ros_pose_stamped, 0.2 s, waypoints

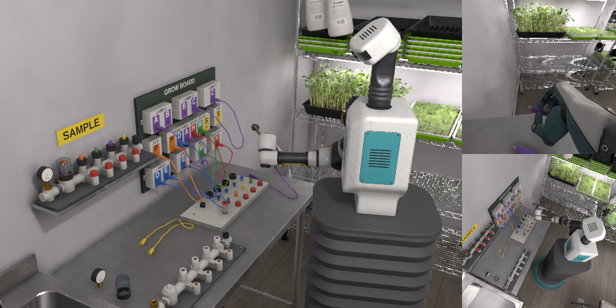R 357 -646 66, 41 -38 -83, -68 -74 0, 2, tips 17 35 106, 18 57 108, 7 45 63, -10 43 56, -22 41 51. Base. Camera 177 1337 975, 15 -90 -40, -99 -17 0
pose: {position: {x: 0.3568, y: -0.6463, z: 0.0661}, orientation: {x: 0.891, y: -0.348, z: 0.272, w: 0.106}}
gripper: {position: 0.0015}
thumb: {thumb_x: 0.0171, thumb_y: 0.0345, thumb_z: 0.1056}
index: {index_x: 0.0184, index_y: 0.0572, index_z: 0.1080}
middle: {middle_x: 0.0067, middle_y: 0.0449, middle_z: 0.0626}
ring: {ring_x: -0.0101, ring_y: 0.0426, ring_z: 0.0558}
little: {little_x: -0.0218, little_y: 0.0414, little_z: 0.0512}
base: {forward: 0.0000, left: 0.0000, turn_left: 0.000}

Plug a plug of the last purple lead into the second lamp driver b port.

pose: {position: {x: 0.3576, y: -0.6513, z: 0.0761}, orientation: {x: 0.891, y: -0.348, z: 0.272, w: 0.106}}
gripper: {position: 0.0000}
thumb: {thumb_x: 0.0181, thumb_y: 0.0446, thumb_z: 0.1006}
index: {index_x: 0.0204, index_y: 0.0462, index_z: 0.1021}
middle: {middle_x: 0.0067, middle_y: 0.0451, middle_z: 0.0635}
ring: {ring_x: -0.0104, ring_y: 0.0432, ring_z: 0.0567}
little: {little_x: -0.0214, little_y: 0.0412, little_z: 0.0516}
base: {forward: -0.0005, left: -0.0005, turn_left: 0.001}
